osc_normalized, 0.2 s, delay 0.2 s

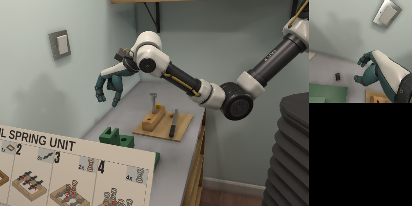R 619 -325 207, 25 6 -97, 71 -69 15, 36, tips 15 21 125, 24 72 125, 6 72 125, -10 41 66, -22 39 60. Base. Camera 609 401 518, -17 -89 -42, -98 21 -4

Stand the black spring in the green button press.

[-0.006, 0.004, -0.060, -0.100, -0.035, 0.201, 0.26, 0.000, 0.000, 0.000, 0.000, 0.000, 0.000, 0.000, 0.000, 0.000, 0.000, 0.000, 0.000, 0.000, 0.000, 0.000, 0.000, 0.000, 0.000]
